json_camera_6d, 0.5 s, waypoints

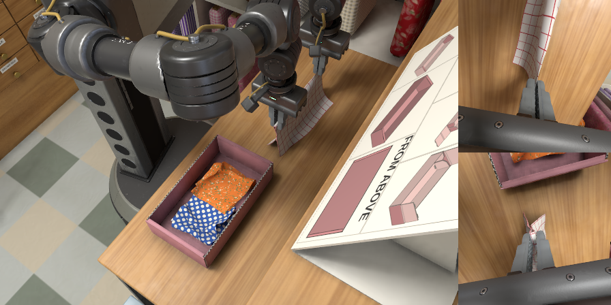R 112 -70 980, 7 56 83, -82 -44 37, 8. L 225 -210 1065, 8 56 83, -82 -44 37, 2. Base. Camera 887, -8 -56 -83
{"right": {"position": [0.112, -0.070, 0.980], "rotation": [-0.568, 0.705, -0.425, -0.820, -0.437, 0.369], "gripper": 0.008}, "left": {"position": [0.225, -0.210, 1.065], "rotation": [-0.570, 0.706, -0.421, -0.818, -0.439, 0.371], "gripper": 0.002}, "base": [0.000, 0.000, 0.000]}

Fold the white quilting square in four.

{"right": {"position": [0.128, -0.074, 0.953], "rotation": [-0.574, 0.701, -0.423, -0.815, -0.443, 0.373], "gripper": 0.004}, "left": {"position": [0.242, -0.213, 1.038], "rotation": [-0.572, 0.705, -0.420, -0.817, -0.441, 0.372], "gripper": 0.001}, "base": [0.000, 0.000, 0.000]}
